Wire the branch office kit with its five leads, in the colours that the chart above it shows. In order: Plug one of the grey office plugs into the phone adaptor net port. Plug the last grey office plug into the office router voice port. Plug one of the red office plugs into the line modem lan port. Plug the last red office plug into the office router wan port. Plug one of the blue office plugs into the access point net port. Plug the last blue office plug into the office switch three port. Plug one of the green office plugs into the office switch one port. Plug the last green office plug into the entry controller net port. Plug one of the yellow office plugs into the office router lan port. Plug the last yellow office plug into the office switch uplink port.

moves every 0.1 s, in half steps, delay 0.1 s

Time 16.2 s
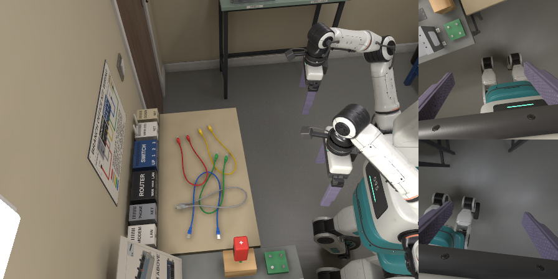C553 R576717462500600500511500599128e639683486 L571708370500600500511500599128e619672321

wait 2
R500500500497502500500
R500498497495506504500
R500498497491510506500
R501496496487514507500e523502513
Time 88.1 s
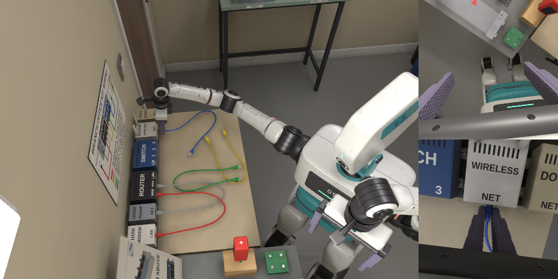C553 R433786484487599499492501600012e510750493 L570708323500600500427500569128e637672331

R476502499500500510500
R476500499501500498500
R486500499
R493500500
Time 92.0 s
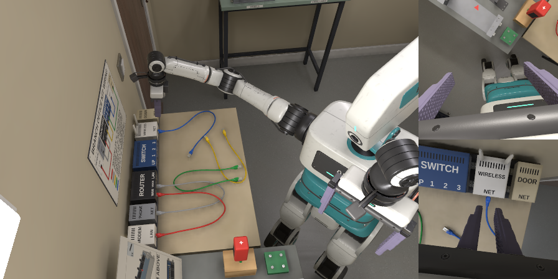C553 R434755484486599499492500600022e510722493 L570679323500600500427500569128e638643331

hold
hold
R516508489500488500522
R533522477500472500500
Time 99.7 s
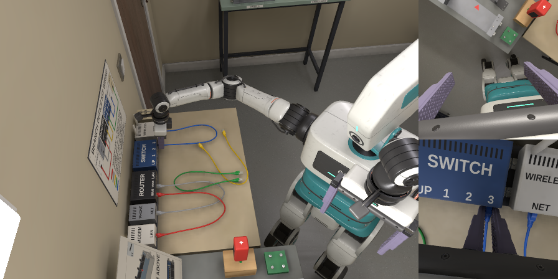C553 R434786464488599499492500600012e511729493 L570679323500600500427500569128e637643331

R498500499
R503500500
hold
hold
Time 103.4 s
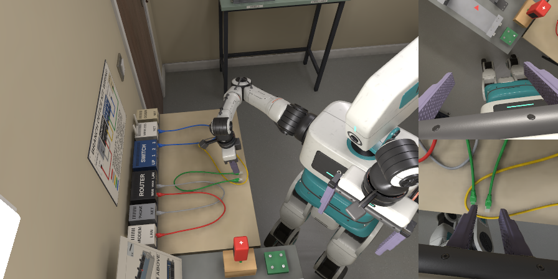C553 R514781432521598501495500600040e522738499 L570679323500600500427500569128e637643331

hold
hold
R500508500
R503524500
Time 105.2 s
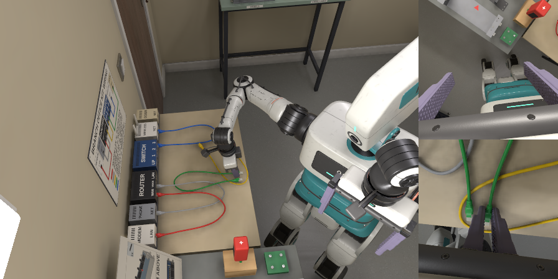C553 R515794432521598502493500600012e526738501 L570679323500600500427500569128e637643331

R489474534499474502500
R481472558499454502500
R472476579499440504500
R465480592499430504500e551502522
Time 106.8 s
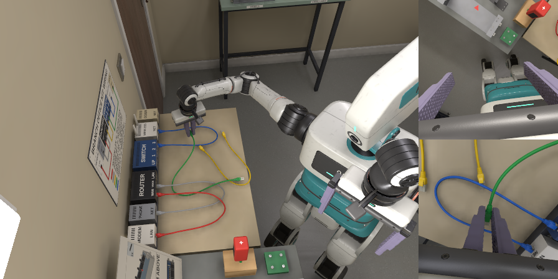C553 R462778471494599512416501445012e526734503 L570679323500600500427500569128e638643331

R437516421505426506500e451486475
R454528415502432507500e459492474
R468538417501442508500e473494482
R476546429500456507500e480492487
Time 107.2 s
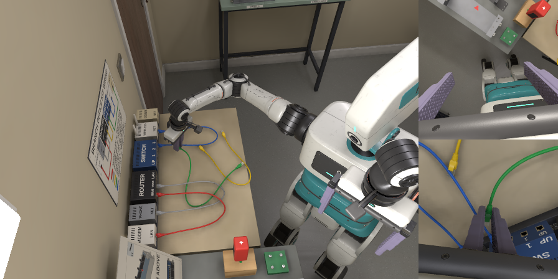C553 R452784454484598510453501411012e517731498 L570679323500600500427500569128e637643331

R486550452499474504500e484498488
R492548474499488502500e492498494
R497534488
R501520496
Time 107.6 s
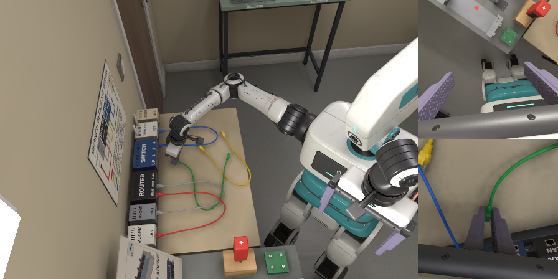C553 R450794447481598507465500406012e515730496 L570679323500600500427500569128e637643331

hold
R500502500
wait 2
R500502500500500500510
hold
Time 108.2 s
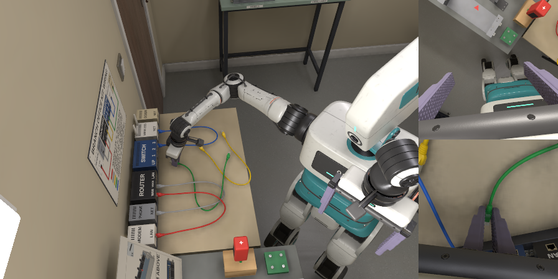C553 R450794447481598507465500406012e515730496 L570679323500600500427500569128e637643331

hold
hold
R500494500
R500482500500502500500
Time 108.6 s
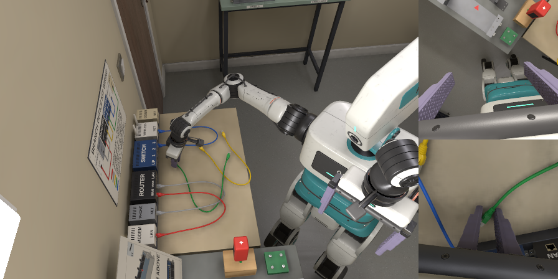C553 R450794447481598507465500406022e515730496 L570679323500600500427500569128e637643331

R498468499500516500522
R498458499498540496500
R498456499496564495500
R500460500495584494500
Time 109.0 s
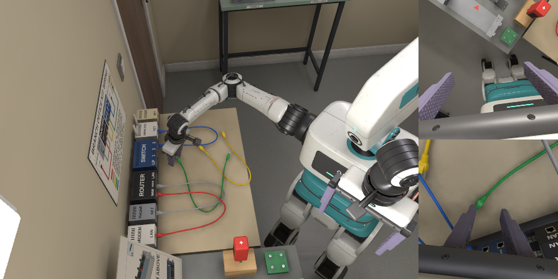C553 R450786447486598510440499420044e511727494 L570679323500600500427500569128e637643331

R501468498493594492500
R501480498492596494500
R500488500491596496500
R501494498491596498500
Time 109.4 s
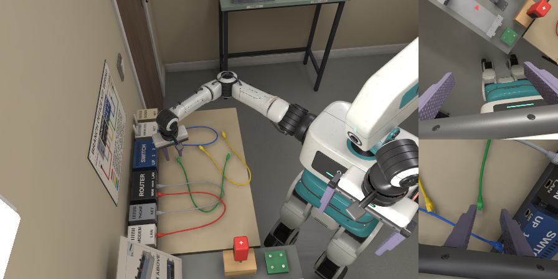C553 R450781446498599510402500481044e507721490 L570679323500600500427500569128e637643331

R500498497492598501500
R500498497490598503500e504502505
R500498500490596503500
R500498500492596504500
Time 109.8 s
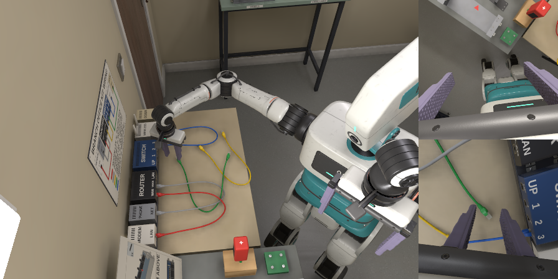C553 R450780446502600503415500552044e507722491 L570679323500600500427500569128e637643331

R500498497492598507500
R501498498496598509500
R501498498497596510500
R500498497497596510500e510508507
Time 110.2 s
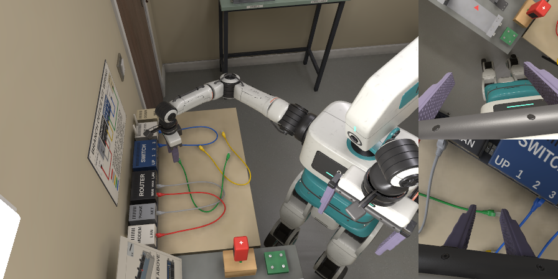C553 R450780446495600499473500596044e510727493 L570679323500600500427500569128e637643331

R498498499498596509500
R500498500501596508500
R501498498502584507500
R501498498504562505500
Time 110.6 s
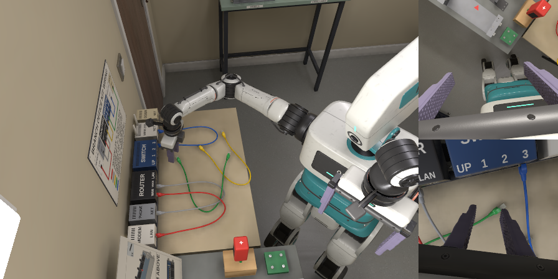C553 R450779445489599505541500591044e510727493 L570679323500600500427500569128e637643331

R500498500502536504500
R500500500500514503500
hold
hold
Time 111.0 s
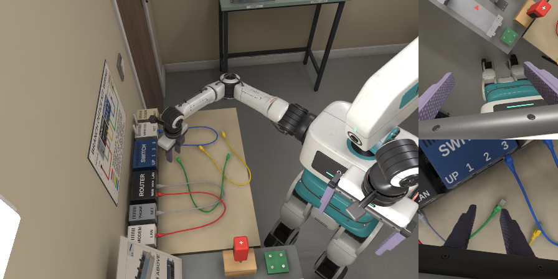C553 R450779445488599508556500583044e510726492 L570679323500600500427500569128e637643331

R500500500
R503504502498508499486
R508512506498524499500
R511526511500540500500
R516540515501556498500
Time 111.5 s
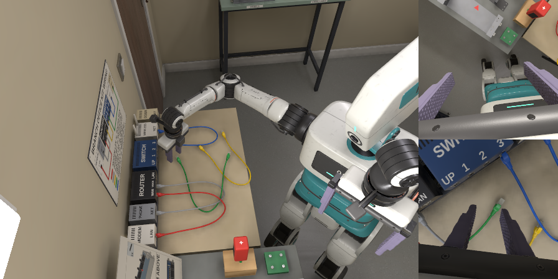C553 R451781446490599509566500575044e510727493 L570679323500600500427500569128e637643331

R515548514500554500500e505504504
R510552510500536500500e505504504
R506546505500518500500e505502504
R502530501
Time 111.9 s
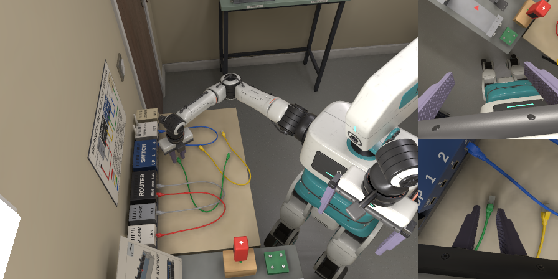C553 R454792449494599512587499550030e511728494 L570679323500600500427500569128e637643331

R500516500500500500470
hold
hold
hold
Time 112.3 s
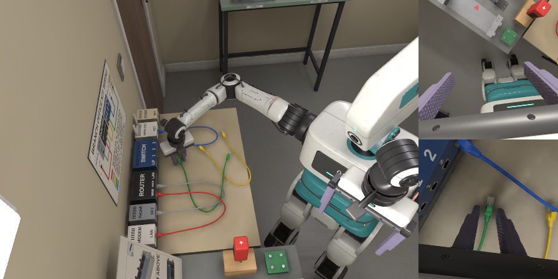C553 R454795449494599512587499549030e511728494 L570679323500600500427500569128e637642331

hold
hold
hold
hold
R500488500
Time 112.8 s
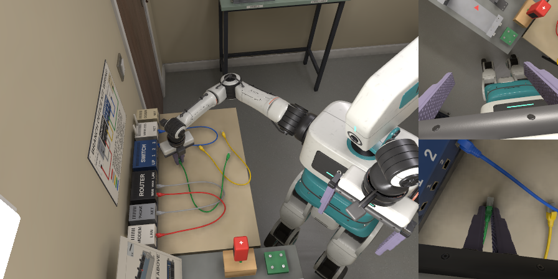C553 R454795449494599512587499549012e511728494 L570679323500600500427500569128e637642331

R500476500500494500500
R497468500502476501500
R493466500505458504500
R490470500506438505500
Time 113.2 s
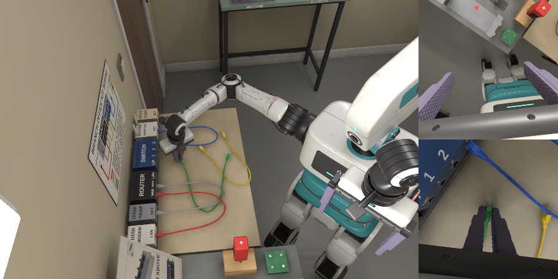C553 R453788449490599512577500563012e512729494 L570679323500600500427500569128e637643331

R487474500507424508500
R486476499506420509500e523518515
R486478499504420511500e527516518
R487480500503420510500
